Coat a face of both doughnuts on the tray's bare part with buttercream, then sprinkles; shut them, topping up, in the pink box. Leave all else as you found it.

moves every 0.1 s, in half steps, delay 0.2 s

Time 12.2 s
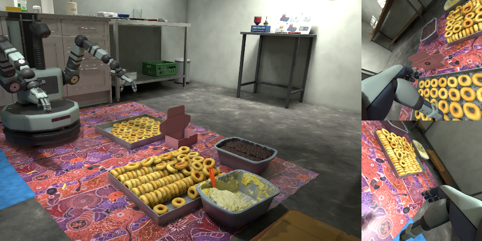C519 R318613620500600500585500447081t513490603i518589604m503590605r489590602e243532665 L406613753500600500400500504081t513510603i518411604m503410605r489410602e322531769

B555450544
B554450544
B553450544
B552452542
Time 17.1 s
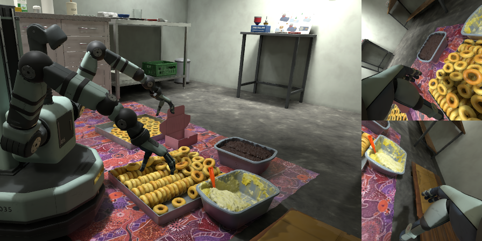C519 R484614458500600500600500504081t513490603i518589604m503590605r489590602e397532453 L481613618500600500416500447081t513510603i518411604m503411605r489410602e403531584

B538447511
B537448509
B534451509
B532454508
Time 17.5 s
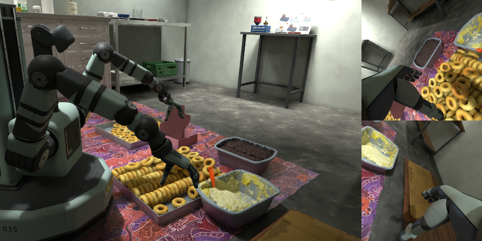C519 R502613438500600500600500507081t513490603i518589604m503590605r489590602e415532430 L494613598500600500417500444081t513510603i518411604m503410605r489410602e417531561

B530457508
B528461507
B525465507
B522468506
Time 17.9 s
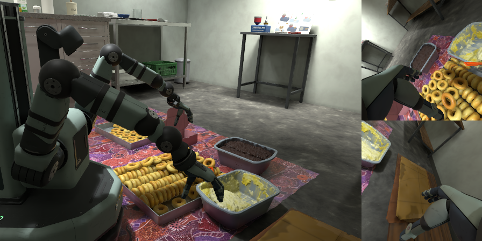C519 R518613421500600500600500510081t513490603i518589604m503590605r489590602e431532411 L506613581500600500419500442081t513510603i518411604m503411605r489410602e430531542

B519472505
B516477504
B513481503
B510485503
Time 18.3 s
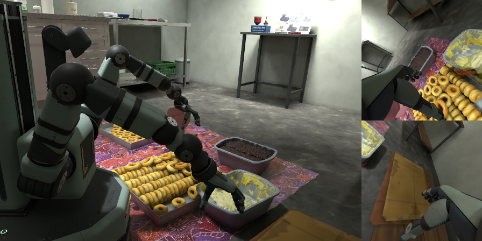C519 R529613410500600500599500512081t513490603i518589604m503590605r489590602e442532399 L514613570500600500420500440081t513510603i518411604m503410605r489410602e438531530

B507490502
B504495501
hold
hold
